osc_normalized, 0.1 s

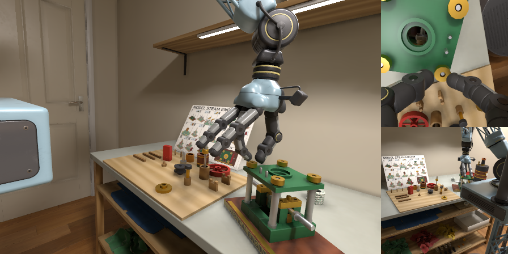R 558 -169 973, -8 4 -100, -91 41 9, 16, tips 0 -27 176, 30 126 156, 0 13 173, -30 126 155. Camera 132 -349 1096, 73 66 -15, 68 -74 5

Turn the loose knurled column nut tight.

[-0.005, 0.001, -0.003, 0.001, 0.000, 0.309, 0.69, 0.000, 0.000, 0.000, 0.000, 0.000, 0.000, 0.000, 0.042, 0.019, 0.000, 0.000, 0.000]
